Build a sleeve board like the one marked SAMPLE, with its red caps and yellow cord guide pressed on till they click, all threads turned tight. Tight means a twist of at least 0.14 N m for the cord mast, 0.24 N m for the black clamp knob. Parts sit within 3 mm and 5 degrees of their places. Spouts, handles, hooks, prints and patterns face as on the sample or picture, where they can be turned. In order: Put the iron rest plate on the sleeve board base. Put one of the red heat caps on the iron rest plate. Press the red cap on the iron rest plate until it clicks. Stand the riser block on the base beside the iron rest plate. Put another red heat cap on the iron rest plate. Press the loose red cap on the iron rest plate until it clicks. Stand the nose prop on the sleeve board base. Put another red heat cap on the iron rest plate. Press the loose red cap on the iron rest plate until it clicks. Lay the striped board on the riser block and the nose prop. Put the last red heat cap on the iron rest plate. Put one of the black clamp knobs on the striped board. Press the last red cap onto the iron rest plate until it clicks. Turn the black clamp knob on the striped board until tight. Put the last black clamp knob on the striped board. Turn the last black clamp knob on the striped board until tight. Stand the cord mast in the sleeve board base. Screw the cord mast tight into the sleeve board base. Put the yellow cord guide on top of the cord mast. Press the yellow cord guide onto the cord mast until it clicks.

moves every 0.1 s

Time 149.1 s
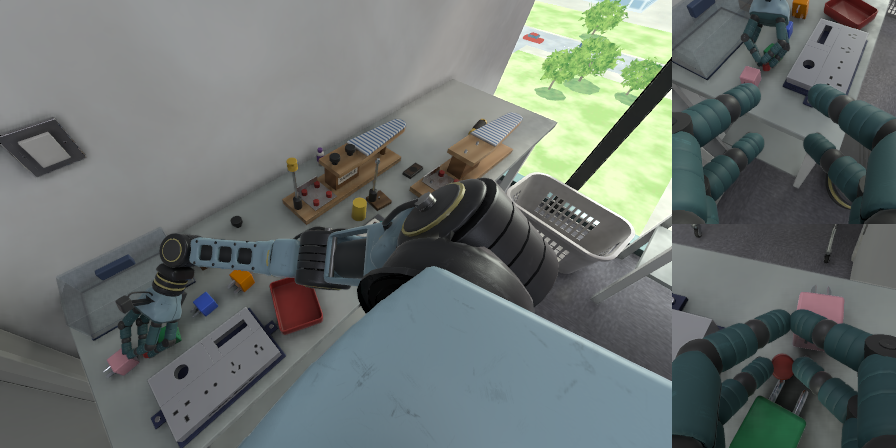C552 R401656292458557430414500551000t519497628i519511628m481513631r481485631e497605314 L387604230533553578592500462028t519522631i519478631m481478631r481522631e423563132 E443552

R539472527500515500500m500495498e564514523
R548472532499518500500t500501500i500499500m500495498r500504498
R552474535499519500500t500505498i500494498m500492497r500508497
R554477536499519500500t500501502i500499502m500499502r500501502
R555480537500519500500t500499502i500499502m500500502
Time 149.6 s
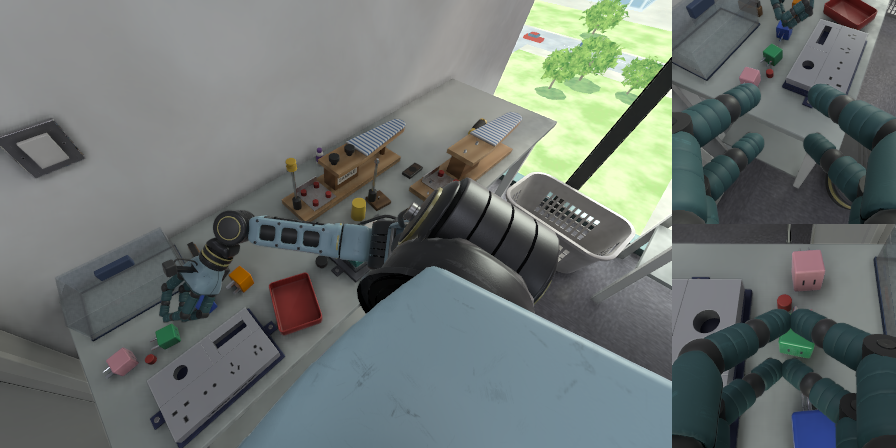C552 R422644308440558445432500574000t519497630i519512630m481506630r481491630e527608322 L387604230533553578592500462028t519522631i519478631m481478631r481522631e422564132 E443552

R555483538500520501500t500499502m500499502r500501502
R556485538500520501500i500496501r500504501
R556487538499519501500i500495500r500505500
R556488539499519500500i500495500m500498500
R555490539500519500500m500498499r500502499
